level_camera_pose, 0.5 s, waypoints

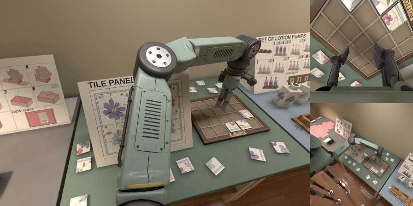R 312 438 495, 0 100 0, -46 0 -89, 62. Base. Camera 513, 0 68 74, 100 0 0
R578610374500600500454500411062 B500500500

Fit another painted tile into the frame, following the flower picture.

R552607381500600499527499404062
